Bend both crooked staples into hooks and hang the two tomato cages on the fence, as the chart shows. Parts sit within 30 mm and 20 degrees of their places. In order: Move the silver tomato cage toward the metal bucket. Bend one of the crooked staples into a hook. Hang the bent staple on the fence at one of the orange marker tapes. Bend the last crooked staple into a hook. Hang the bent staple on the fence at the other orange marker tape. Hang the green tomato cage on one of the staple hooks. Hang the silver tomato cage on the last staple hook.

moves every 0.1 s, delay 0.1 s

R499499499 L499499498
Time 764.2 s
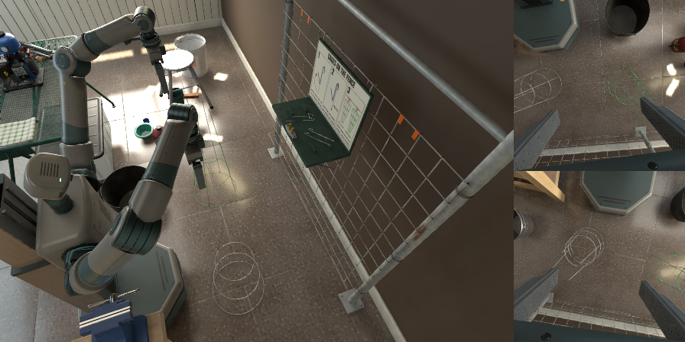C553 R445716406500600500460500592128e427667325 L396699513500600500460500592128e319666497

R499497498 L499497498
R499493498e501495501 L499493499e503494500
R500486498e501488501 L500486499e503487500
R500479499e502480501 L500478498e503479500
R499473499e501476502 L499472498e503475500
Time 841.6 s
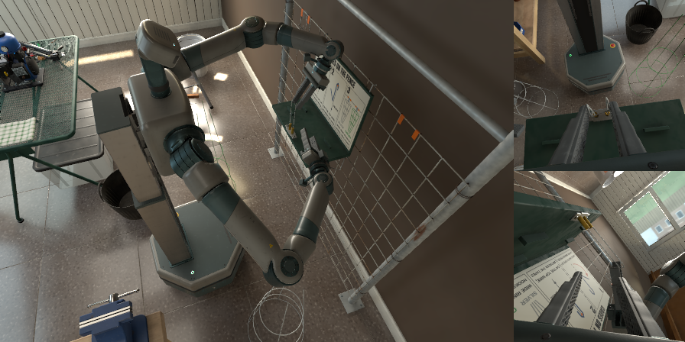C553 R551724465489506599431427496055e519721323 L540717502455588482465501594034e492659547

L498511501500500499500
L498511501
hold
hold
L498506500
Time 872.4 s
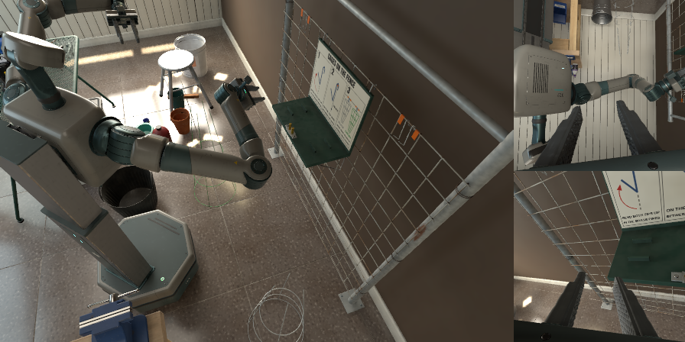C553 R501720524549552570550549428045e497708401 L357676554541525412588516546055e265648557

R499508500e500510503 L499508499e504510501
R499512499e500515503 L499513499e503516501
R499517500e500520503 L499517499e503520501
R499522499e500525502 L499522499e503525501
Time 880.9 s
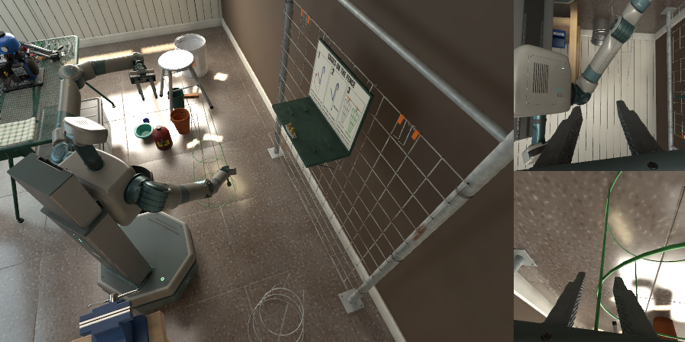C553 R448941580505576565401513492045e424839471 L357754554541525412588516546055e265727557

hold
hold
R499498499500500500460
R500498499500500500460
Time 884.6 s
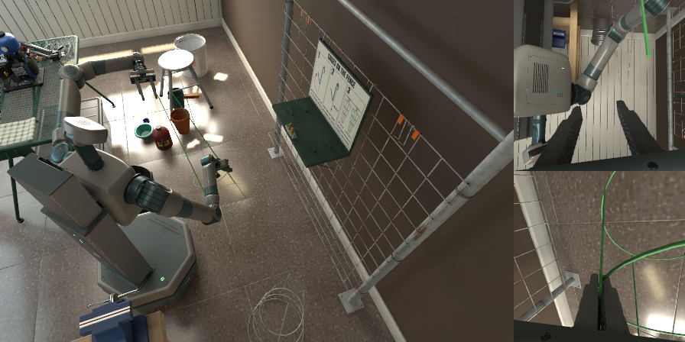C553 R454896545545582537413550496005e437852438 L357754554541525412588516546055e265727557

R515444433485507479500
R515446437486507480500
R514451445488506482500e511497493
R513457453490505484500e482513489
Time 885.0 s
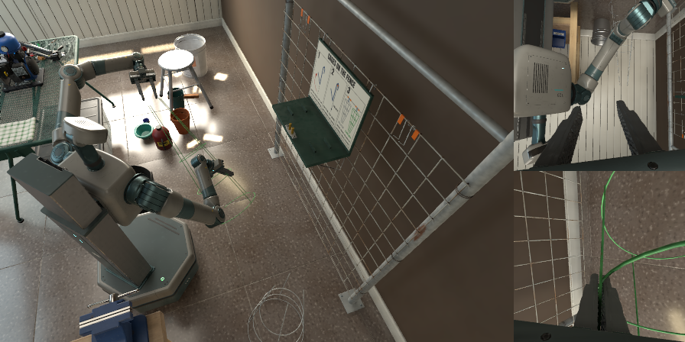C553 R460878524568570519430571491005e442851434 L357754554541525412588516546055e265727557

R514454452489505483500e453528481
R517448444488505480500e441532474
R520440436487506477500e450526470
R522436433486506475500e462521466
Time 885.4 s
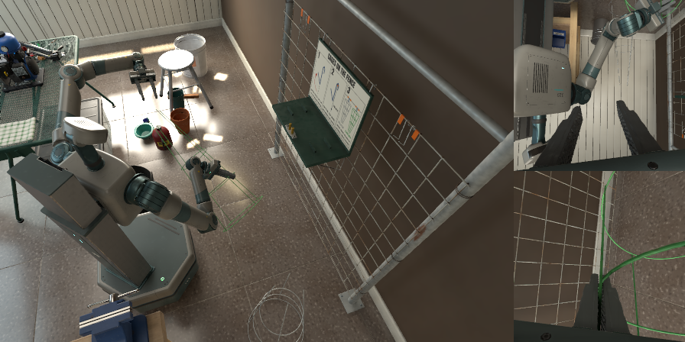C553 R465862507584553508449584483005e433857428 L357754554541525412588516546055e265727557

R523434435486505474500e467516464
R524433437486504474500e467515461
R526432439486503473500e467512456
R527432439486503473500e481507452
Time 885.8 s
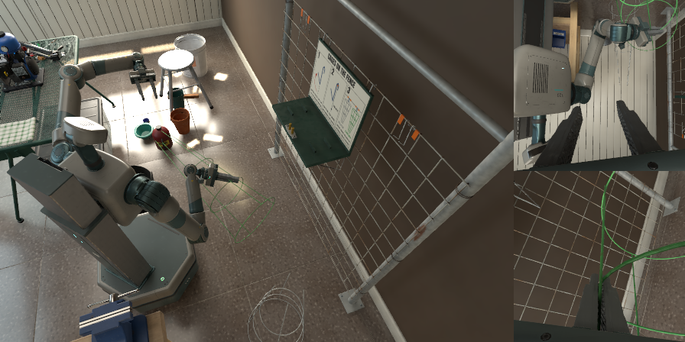C553 R474840486597523498478593470005e422863415 L357754554541525412588516546055e265727557

R528431441486503473500e508498447 L500499499
R529430443486502473500e535488441
R530429446486500473500
R532430448486500473500
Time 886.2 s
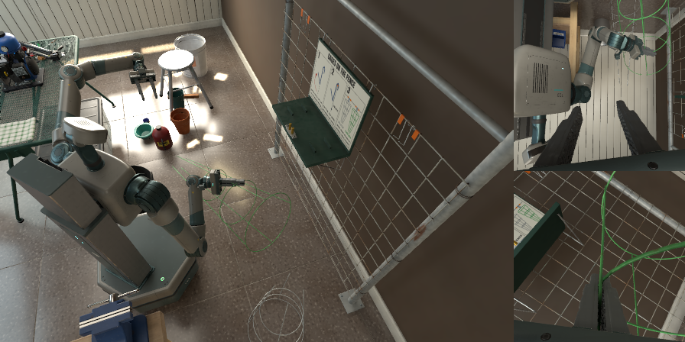C553 R484817466599489496508589455005e422863396 L357754554541525412587516546055e265727558

R533430451486499473500e564453424
R534430453485499473500
R534433458485498474500
R533437462486498476500e555418427
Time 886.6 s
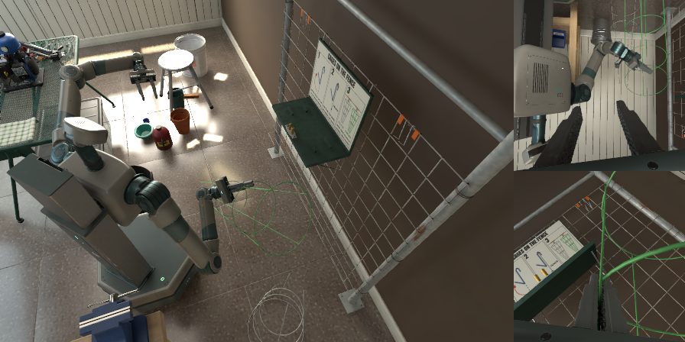C553 R494796452592460502534575444005e444848370 L357754554541525412587516546055e265727558

R533440466487497477500e541417434
R533442470487497478500e517433441
R534443471486497479500e498446447
R536444471486498480500e494448453
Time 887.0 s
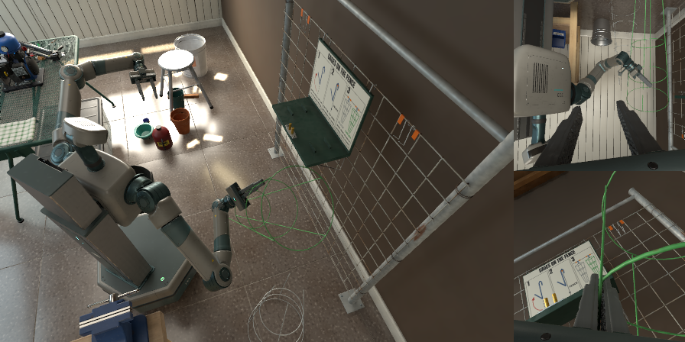C553 R507773439574434516558549435005e459820345 L357754554541525412587516546055e265727558

R538443471486498480500e493452461
R540443473486498479500e487473472
R542444474485497479500e483496485
R542449476485498481500e488507495
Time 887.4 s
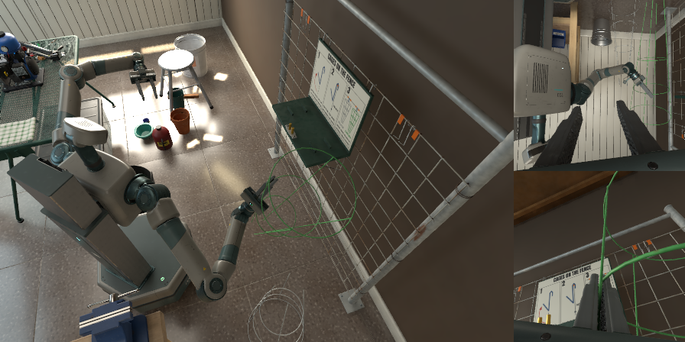C553 R520755431554422532571523434005e456803330 L357754554541525412587516546055e265727558

R541454477486499483500e500500500
R537461480488500486500e510492504
R533466484490500488500e516486506
R527472487492500491500e516488507
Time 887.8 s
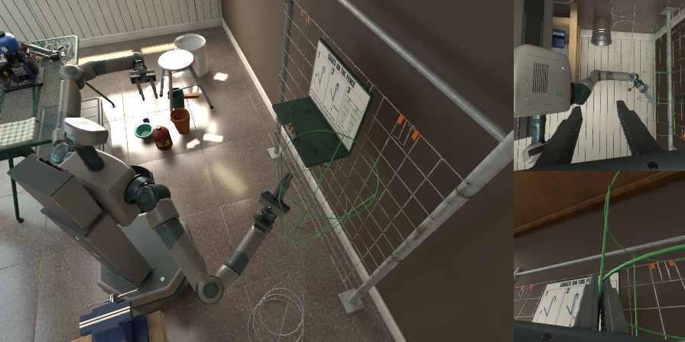C553 R534740425536419546576497435006e455802328 L357754554541525412587516546055e265727558

R523476490494500492500e516491509
R517481492495500494500e513495508
R512485494496500495500e512496508
R506490496
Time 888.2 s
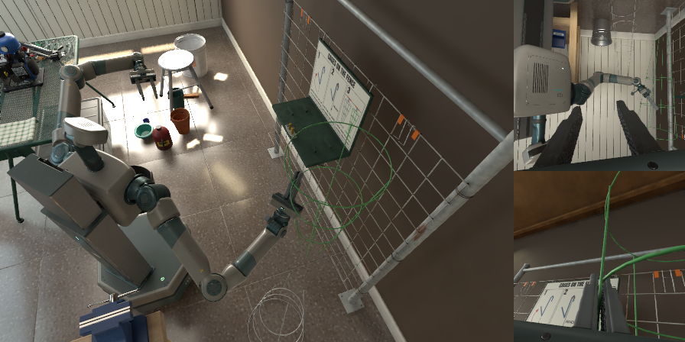C553 R541733423530420552577487437006e459799330 L357754554541525412587516546055e265727558

hold
R499496499499501498500
R498496500499501496500
R498497500498500495500
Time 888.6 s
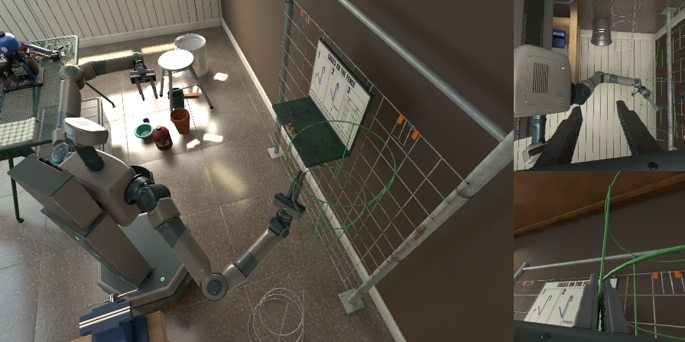C553 R543732422529420553576486437006e460799331 L357754554541525412587516546055e265727558

hold
R499498500498500497500
hold
hold
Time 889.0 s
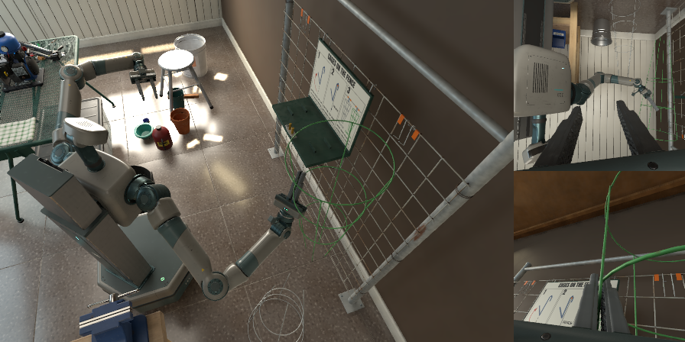C553 R543732422527420553576483437006e461798331 L357754554541525412587516546055e265727558

R503496505498500497500
R510496511
R518496518
R525497523498501498500
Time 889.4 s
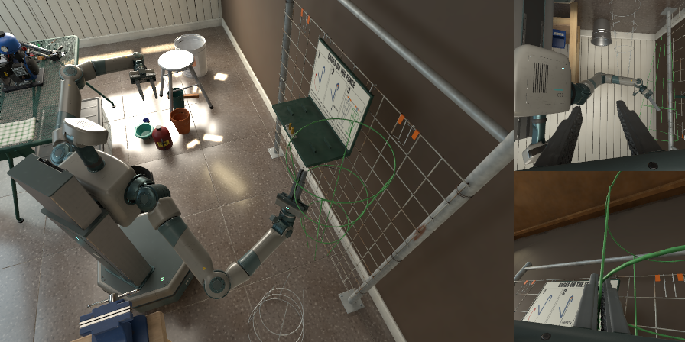C553 R545731424526420554576482437006e463797332 L357754554541525412587516546055e265727558

R528496525
R529497524
R527498519
R525499514
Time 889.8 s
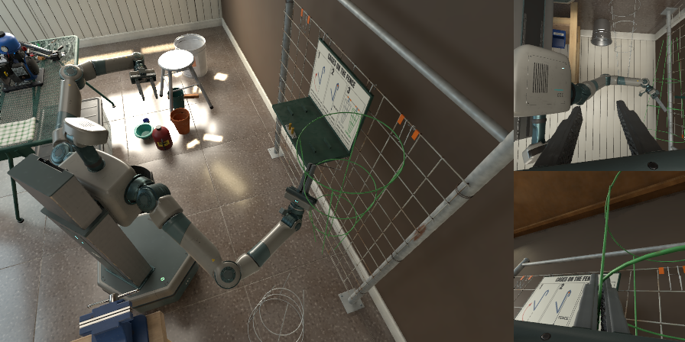C553 R555731432526419553575482437006e472793340 L357754554541525412587516546055e265727558

R519499509
R514500506
R508503504498501498500
R504508502
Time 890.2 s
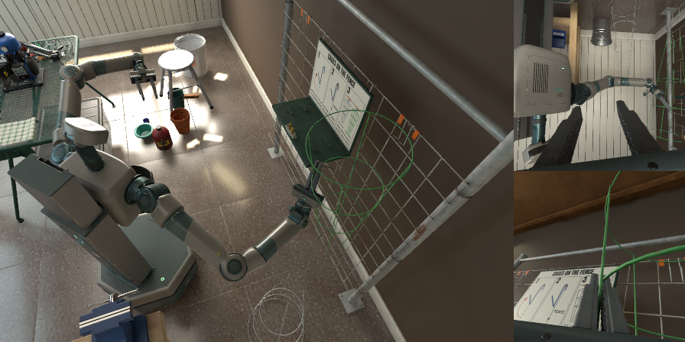C553 R562732435526420554575482436006e478789345 L357754554541525412587516546055e265727558

R501513501
R500518501
R500520501499500497500
R501519502
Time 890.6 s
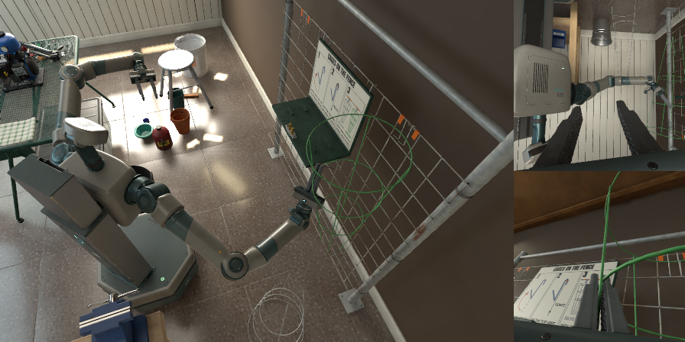C553 R564738435526420554575481436006e478789347 L357754554541525412587516546055e265727558

R502517502499500496500
R503514502
R502510501498500496500
R501506501
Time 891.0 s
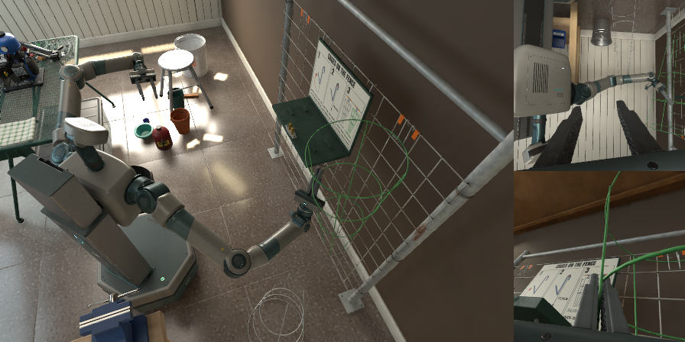C553 R565745436524419553574480436006e480790350 L357754554541525412587516546055e265727558

hold
R498500501500500499540
hold
R499500500
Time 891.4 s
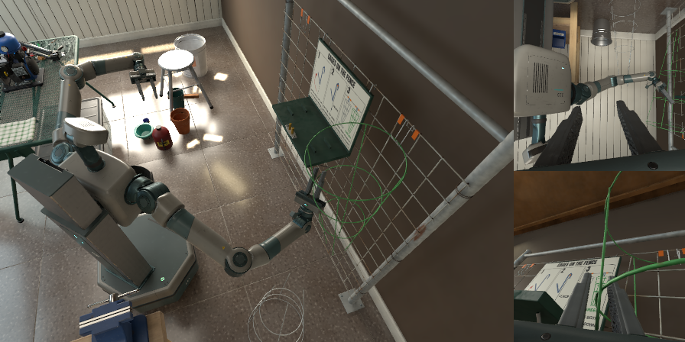C553 R565746436523418553574479436041e481789351 L357754554541525412587516546055e265727558

R500500499500500500500
R499500498 L500498499
R497504496 L506489496500501496500
R495511492 L514478492500502492500
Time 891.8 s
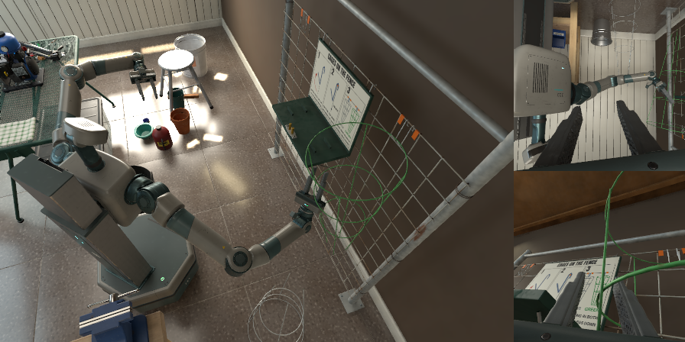C553 R565747436523418553574479436046e481789351 L357754554541525412588516546055e265727558

R493520486 L526463486499503487500
R491528481 L535451482499503483500
R489533477 L540443479498503481500e528490500
R487536475 L541440478498503479500e531488499
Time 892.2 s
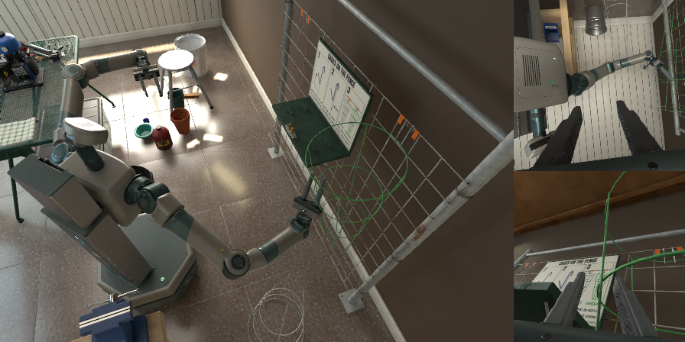C553 R563754431523418553574479436046e479792349 L367741550541519411590502543055e270726558

R486541472 L541439478498503479500e534490499
R483545469501500500500 L541440479498502479500e535492499
R478545465505501500500 L537445481498502481500
R471540463510502501500 L532453484498501484500
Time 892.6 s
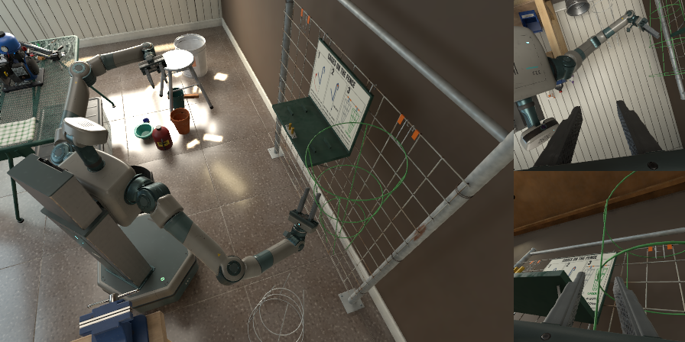C553 R560767423523418553574480436046e474798346 L379724544541509409590484539055e281722558

R461530460519504502500 L520469489499500489500
R451521458527505503500 L510483494
R444515456533506503500 L502493498499499497500
R442513454536507502500
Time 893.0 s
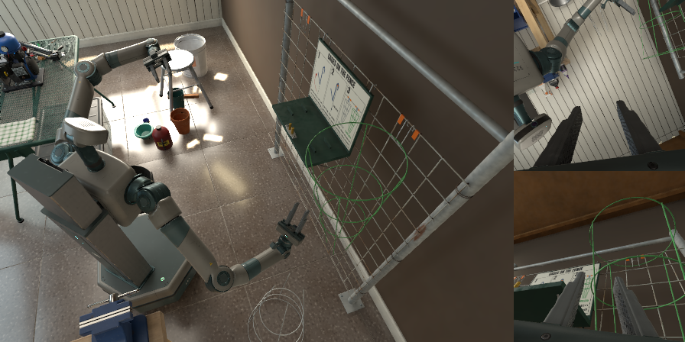C553 R549779410528411536572494430046e462812342 L388711540541503409587471539055e288720557

R441514453537507502500
R441515453537507501500
R440517454537507501500e449550522
R439518454537507500500e451545525
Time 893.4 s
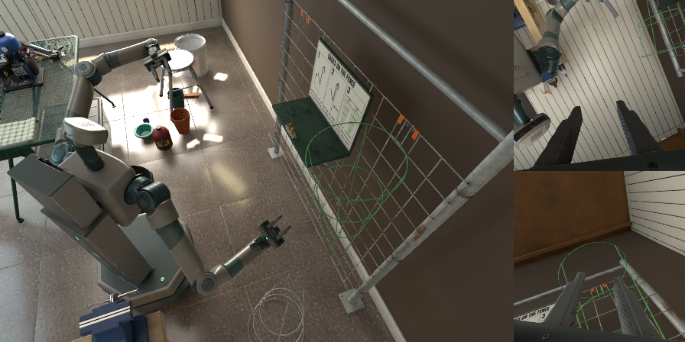C553 R527785392533406489564531430046e443833344 L389711540542501409587470539055e288720557

R439519455537507500500e452542528
R440520456536508499500e455537530
R448517462531507499500
R459514471524506499500
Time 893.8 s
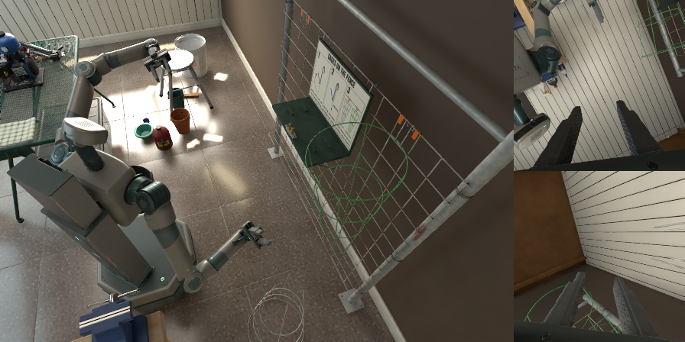C553 R507791376532421448558560445046e425847352 L389711540542501409587470539055e288720557

R475508483515503499500
hold
R496500497
hold
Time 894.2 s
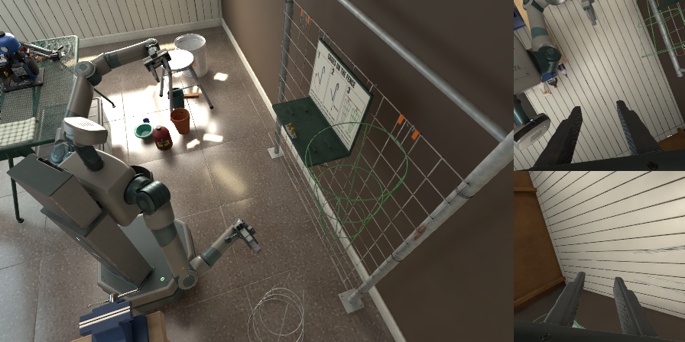C553 R499795371530431434556569454046e417853357 L389711540542501409587470539055e288720557

R499499499500501499500
hold
hold
hold
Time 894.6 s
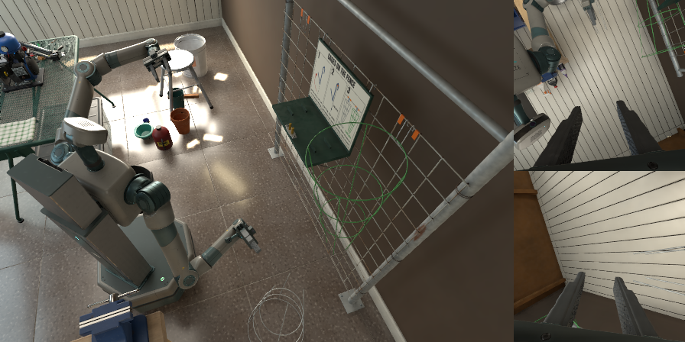C553 R499795370529431434556568454046e417853358 L389711540542501409587470539055e288720557

hold
hold
R499499499
L498499499
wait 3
B500500501
B500500508
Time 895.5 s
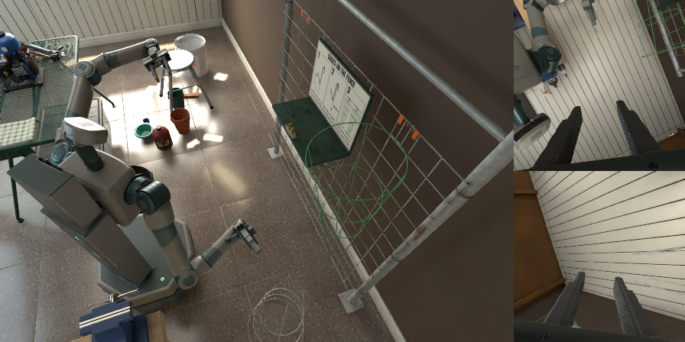C553 R499795370529431434556568454046e417853358 L388711540542501409587470539055e288720557

B500500522
B501500537
R498498500 B501499551
B501499561
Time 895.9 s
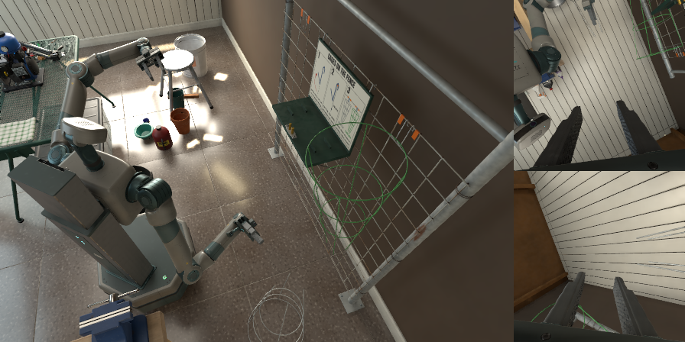C553 R502795384534431436560568458046e421853363 L379711544549501413584470546055e280720554

B501499569
B501500572
B501500572
B501499568
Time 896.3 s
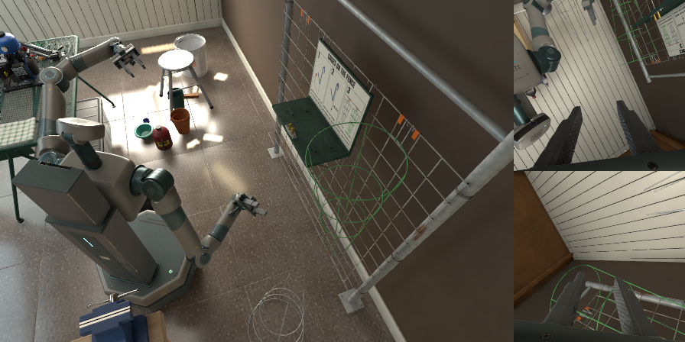C553 R505795415545431443566568469046e430853382 L356711550563501423574470560055e254720542

B501499560
B501499549
B501500535
B501500520
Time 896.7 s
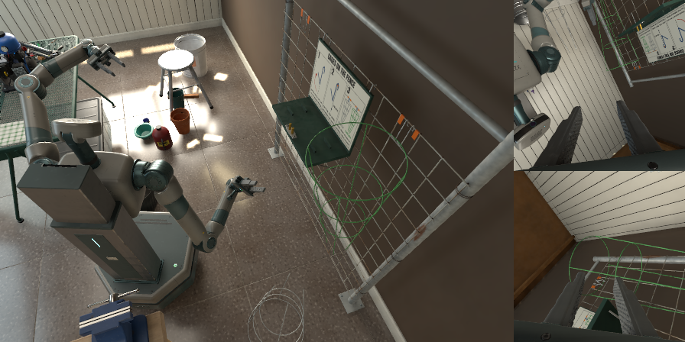C553 R503794448555431453571568483046e435853400 L330711553577501436561470573055e233720526

hold
hold
hold
hold
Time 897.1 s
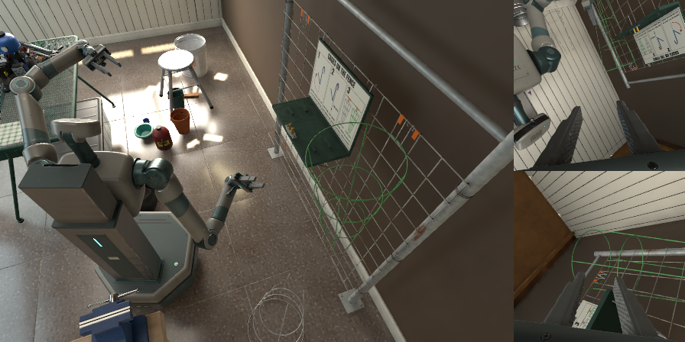C553 R502795452556431454571568484046e435853404 L327711553578501438560470575055e229720523

hold
R502511489505497502500
R506525478511494505500
R510545461520490510500e467507484
R512559450527487513500e450511482
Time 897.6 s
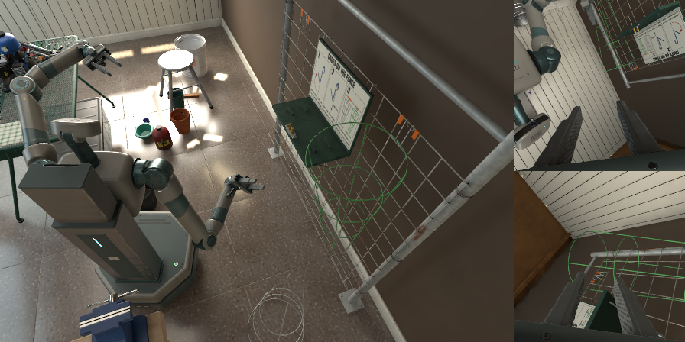C553 R503798449559434453570570489046e433853402 L327711553578501438560470575055e229720523

R513569443531486514500e445508476
R513573441534487514500e449502471
R513575441535489514500e456496468
R513575442536491514500e460492467
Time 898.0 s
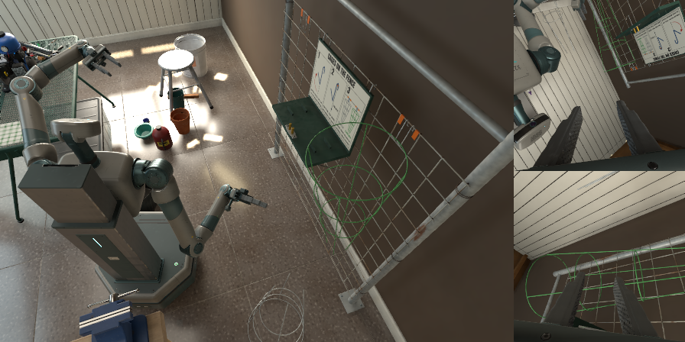C553 R507816434573458447559578519046e417856394 L327711553578501438560470574055e229720523

R512575442536493514500e463489467
R511575443537495515500e466486467
R510575443537497515500e469484468
R510575444537499515500e474482468
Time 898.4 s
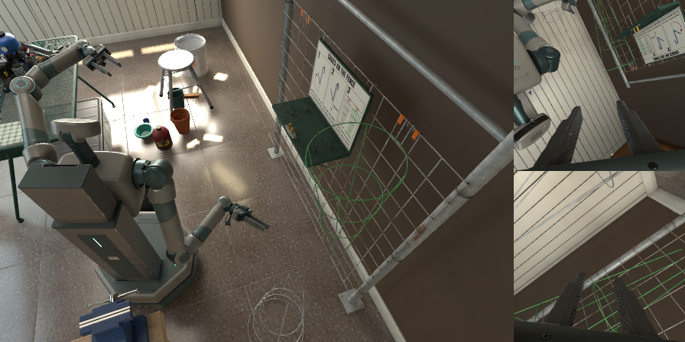C553 R512842414583493445543571556046e404852382 L327711553578501438560470575055e229720523

R509574444536501515500e479481469
R508574445536503516500e486479470
R507573446536505517500e493478471
R507574446536507518500e502477471
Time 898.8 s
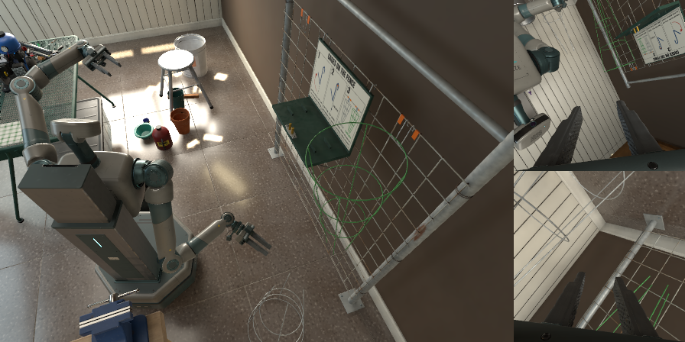C553 R517871393581535453531544584046e396846372 L327711553578501438560470575055e229720523

R506573446535508518500e511475471
R507571448533509518500
R509566453529508515500
R514561461524506510500
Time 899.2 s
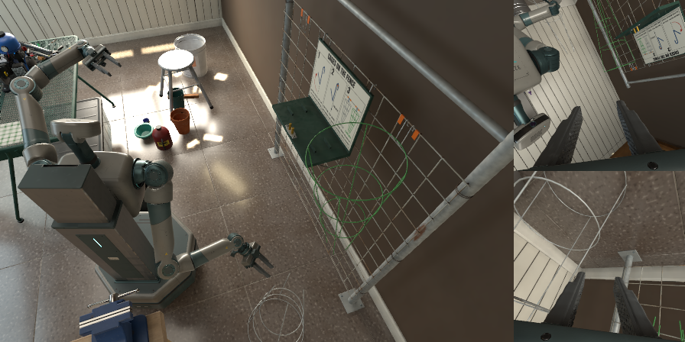C553 R520896375566567467532514593046e399838363 L327711553578501438560470575055e230720523

R521555470518502503500
R526549476513498497500
R524540483509497495500
R520530488507497495500
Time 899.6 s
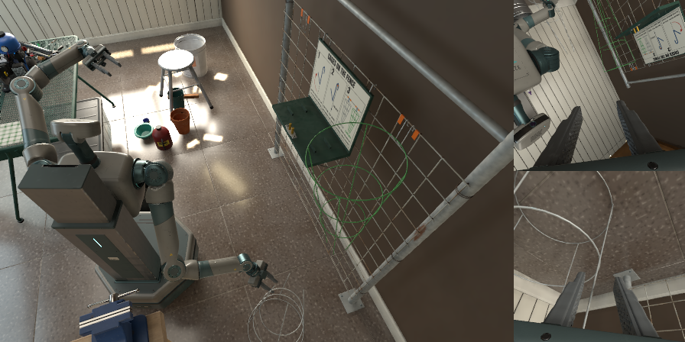C553 R527916363560578482536494593046e408835361 L327711553578501438560470575055e230720523

R512518494504498496500
hold
hold
hold
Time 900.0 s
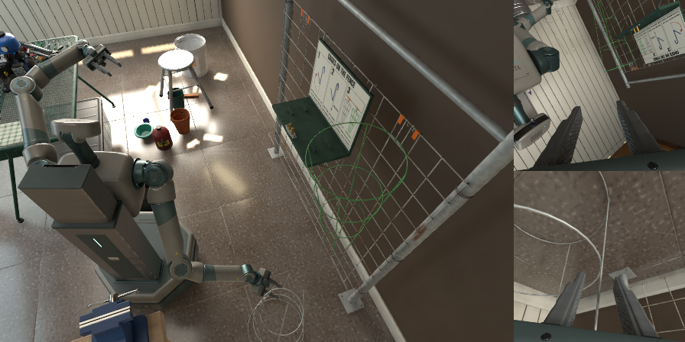C553 R532924360564576488533487593046e413835362 L327711553578501438560470575055e230720523

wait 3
R500500501
hold
R500500501
hold
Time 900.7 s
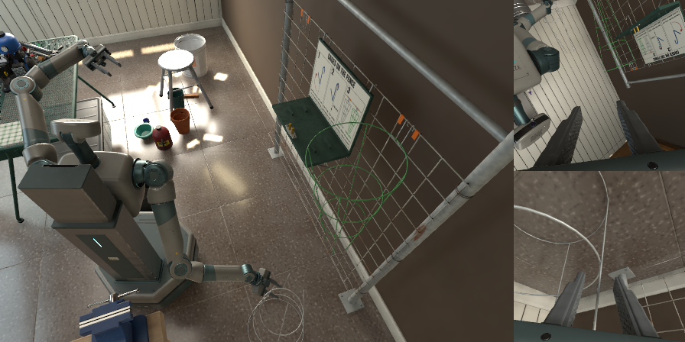C553 R532924360564576488533487594046e413836362 L327711553578501438560470575055e230720523

hold
R504504500
R509510500500499500500
R515518499
R519522498
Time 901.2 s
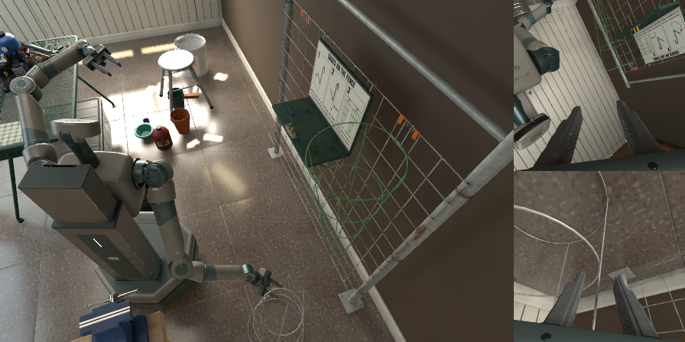C553 R533925360564576488533487594046e415836363 L327711553578501438560470575055e230720523

R520524497
R520524497500500501500
R519523496
R519522496
